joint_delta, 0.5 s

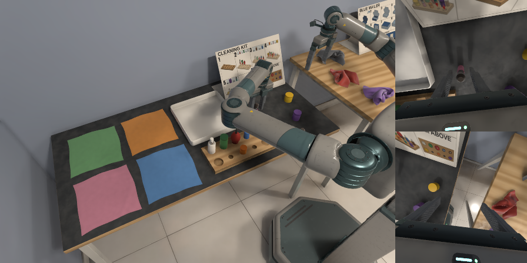R joints 81 48 -58 98 -93 115 -133, 612 -340 998, 0 0 -100, 0 -100 0, 128. L joints 85 19 -88 88 -94 90 -120, 639 47 852, -1 0 -100, -15 -99 0, 53. Torso joints 634. Base. Camera -34 849 1810, 56 -35 -75, -56 -83 -4

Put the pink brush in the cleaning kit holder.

L488500494499488489499500
